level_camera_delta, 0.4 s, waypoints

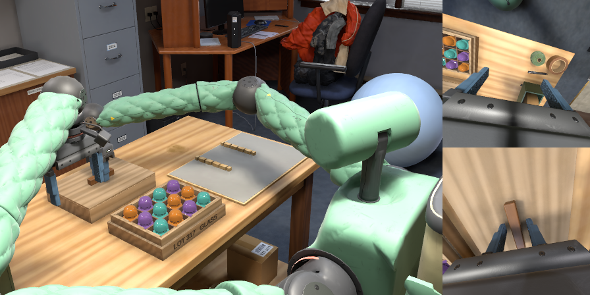R -412 811 1485, 0 100 0, -79 0 61, 42. L -322 558 966, 0 100 0, -58 0 -81, 110. Base. Camera 883, -1 43 90, 100 2 0

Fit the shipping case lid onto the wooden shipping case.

R500502500500499500458 L500500499500500500500 B500501500
